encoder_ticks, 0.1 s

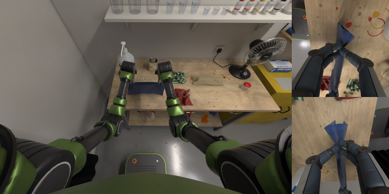R joints -12 26 86 -8 -73 -168, 676 -111 1069, 0 0 -100, -100 0 0, 0, tips 0 -10 145, 12 3 146, -12 3 146. L joints -12 27 84 -10 -72 -166, 679 108 1069, 0 0 -100, 100 4 0, 0, tips 0 6 145, 12 -6 146, -12 -5 146. Torso joints 779. Base. Head 0 58. Camera 105 0 1770, 53 0 -85, 0 -100 0
1913,2348,3022,1958,1223,131,0,0,-10,145,12,3,146,-12,3,146,1907,2356,3009,1937,1225,162,0,0,6,145,12,-6,146,-12,-5,146,779,0,0,2048,2049,2708

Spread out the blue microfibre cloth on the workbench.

1909,2322,3098,1956,1171,128,0,0,23,124,12,-21,132,-12,-21,132,1901,2330,3085,1935,1172,157,0,0,-25,124,12,20,132,-12,20,132,779,0,0,2048,2048,2708
